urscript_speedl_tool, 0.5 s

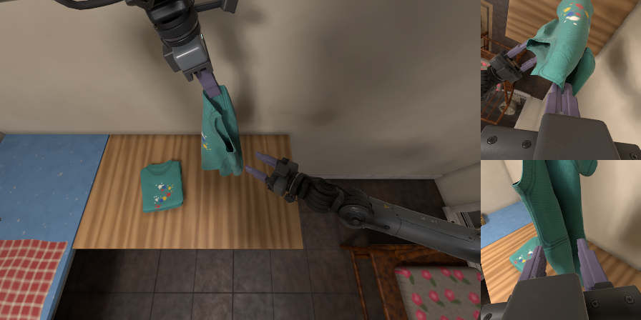R 44 531 228, -80 24 55, 57 0 82, 45. L -61 312 311, 26 96 0, -25 7 97, 2. Base. Head 0 66. Camera 926, 0 91 41, 100 0 0

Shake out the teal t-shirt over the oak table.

speedl(in_tool([0.008, -0.083, -0.007, -0.41, -0.01, 0.11]), a=5) # right
rq_move(133) # right
speedl(in_tool([0.000, 0.000, 0.000, 0.00, 0.00, 0.00]), a=5) # left
rq_move(255) # left
set_base([0.000, 0.000, 0.000])
set_head([0.00, 0.00])
